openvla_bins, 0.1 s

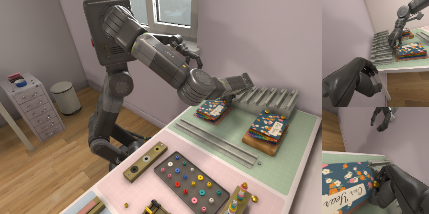R 349 -20 992, 7 76 64, 0 -65 76, 15, tips 17 25 107, 17 68 108, 6 44 74, -10 41 65, -21 39 59. L 207 -228 1156, 11 96 26, -92 0 39, 31, tips 15 -24 124, 21 -70 125, 4 -69 125, -12 -70 122, -28 -72 109. Base. Camera 644, -7 -79 -60

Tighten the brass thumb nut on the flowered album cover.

128 128 128 126 95 104 42 128 128 128 128 128 128 128 128 128 128 128 128 128 128 128 128 128 128 128 128 128 82 128 128 128 128 128 128 128 128 128 128 128 128 128 128 128 128 128 128
